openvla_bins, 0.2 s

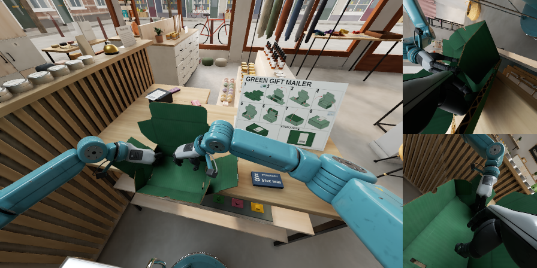R -51 120 519, 3 63 77, -96 -20 20, 47, tips 21 19 125, 20 81 125, 4 80 125. L -195 96 569, 11 12 99, -98 -12 12, 0, tips 15 -41 124, 21 -53 125, 4 -53 126. Base. Head 8 45. Camera 1327, 0 -71 -71

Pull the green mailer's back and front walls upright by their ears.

131 113 105 132 126 123 137 126 126 128 129 128 128 128 128 128 128 128 128 128 128 128 0 128 128 128 128 128 128 128 128 128 128 128 128 128 128
